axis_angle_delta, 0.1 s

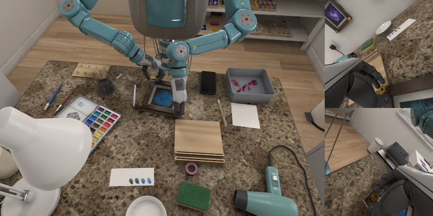R 434 -25 47, 0 -1 -100, -14 99 -1, 25, tips 15 27 124, 24 66 126, 6 66 126. L 599 95 51, -1 -1 -100, -95 -30 1, 24, tips 15 -28 124, 24 -67 126, 6 -67 125. Base. Camera 1071 98 672, -60 -8 -80, -12 99 0

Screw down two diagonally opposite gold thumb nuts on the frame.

right position: -0.1 0.1 0.1; rotation: 0.02 0.01 1.00 22.5; gripper: 2.5; thumb: 0.0 0.0 0.0; index: 0.0 -0.1 0.0; middle: 0.0 0.0 0.0
left position: 0.0 0.0 -0.1; rotation: 0.03 0.00 1.00 22.5; gripper: 2.4; thumb: 0.0 0.0 0.0; index: 0.0 -0.1 0.0; middle: 0.0 0.0 0.0
base: 0.0 0.0 0.0
